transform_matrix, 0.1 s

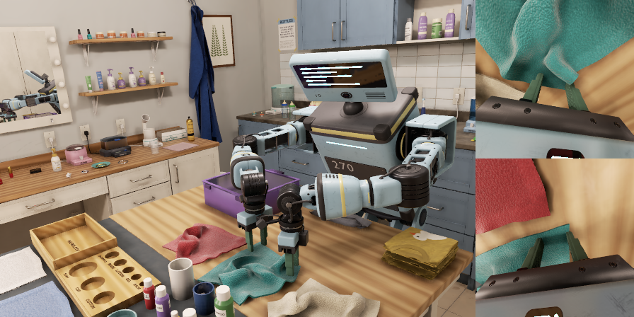R 585 -50 16, -1 0 -100, -100 5 1, 46. L 605 121 18, 1 0 -100, -89 -46 -1, 44. Base. Camera 1304 771 619, -61 -75 -27, -76 64 -7
right matrix: -0.054 -0.998 -0.009 0.585 -0.999 0.054 -0.001 -0.050 0.001 0.009 -1.000 0.016; gripper: 0.046
left matrix: 0.459 -0.888 0.005 0.605 -0.888 -0.459 0.004 0.121 -0.001 -0.006 -1.000 0.018; gripper: 0.044
base: 0.000 0.000 0.000

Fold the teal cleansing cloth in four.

right matrix: -0.054 -0.999 -0.010 0.585 -0.999 0.054 -0.001 -0.050 0.002 0.010 -1.000 0.012; gripper: 0.043
left matrix: 0.459 -0.888 0.006 0.605 -0.888 -0.459 0.004 0.120 -0.001 -0.007 -1.000 0.014
